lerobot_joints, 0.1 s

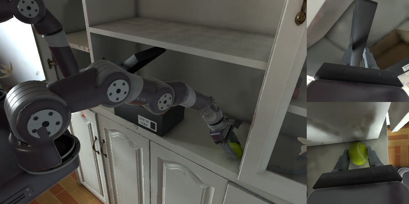R joints 15 84 23 17 136 -42 102, 635 -446 36, 21 -54 -81, -98 -12 -18, 53. L joints -20 8 69 90 16 -71 125, 546 73 282, 99 -9 -11, -14 -61 -78, 35. Torso joints 942. Camera -90 -604 644, 68 53 -50, 62 -79 0
{"right_j1.pos": 14.5, "right_j2.pos": 83.8, "right_j3.pos": 23.4, "right_j4.pos": 16.9, "right_j5.pos": 135.6, "right_j6.pos": -42.2, "right_j7.pos": 102.1, "right_grip.pos": 56, "left_j1.pos": -20.0, "left_j2.pos": 8.2, "left_j3.pos": 69.3, "left_j4.pos": 89.6, "left_j5.pos": 15.7, "left_j6.pos": -71.3, "left_j7.pos": 125.1, "left_grip.pos": 37, "t1.pos": 942.3}

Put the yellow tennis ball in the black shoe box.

{"right_j1.pos": 13.9, "right_j2.pos": 81.7, "right_j3.pos": 24.9, "right_j4.pos": 18.3, "right_j5.pos": 134.5, "right_j6.pos": -41.9, "right_j7.pos": 103.8, "right_grip.pos": 51, "left_j1.pos": -20.0, "left_j2.pos": 9.1, "left_j3.pos": 69.6, "left_j4.pos": 88.9, "left_j5.pos": 15.7, "left_j6.pos": -72.0, "left_j7.pos": 125.2, "left_grip.pos": 27, "t1.pos": 946.7}
